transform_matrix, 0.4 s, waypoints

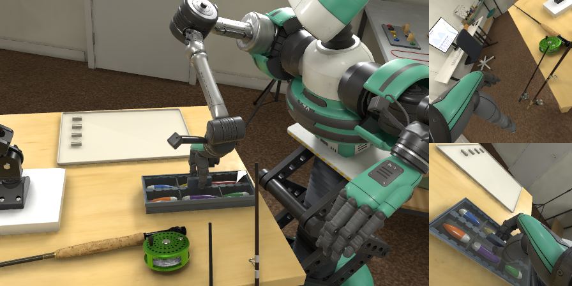R 425 -26 792, 0 1 -100, -21 -98 -1, 17, tips 15 29 125, 23 61 125, 5 61 125, -10 42 56, -22 41 51. L 387 400 968, -1 1 -100, -100 0 1, 96, tips 15 12 123, 21 -106 124, 4 -106 125, -13 -107 122, -28 -104 102. Base. Camera 867 733 1428, -45 -73 -52, -87 48 9
right matrix: 0.978 -0.209 -0.004 0.425 -0.209 -0.978 0.012 -0.026 -0.006 -0.011 -1.000 0.792; gripper: 0.017; thumb: 0.015 0.029 0.125; index: 0.023 0.061 0.125; middle: 0.005 0.061 0.125; ring: -0.010 0.042 0.056; little: -0.022 0.041 0.051
left matrix: -0.003 -1.000 -0.007 0.387 -1.000 0.002 0.011 0.400 -0.011 0.007 -1.000 0.968; gripper: 0.096; thumb: 0.015 0.012 0.123; index: 0.021 -0.106 0.124; middle: 0.004 -0.106 0.125; ring: -0.013 -0.107 0.122; little: -0.028 -0.104 0.102
base: 0.000 0.000 0.000

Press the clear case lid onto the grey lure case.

right matrix: 0.979 -0.205 -0.002 0.425 -0.205 -0.979 0.016 -0.026 -0.005 -0.015 -1.000 0.792; gripper: 0.042; thumb: 0.015 0.018 0.125; index: 0.023 0.075 0.125; middle: 0.006 0.075 0.125; ring: -0.010 0.039 0.063; little: -0.021 0.040 0.056
left matrix: 0.000 -1.000 0.000 0.387 -1.000 0.000 0.000 0.400 0.000 0.000 -1.000 0.967
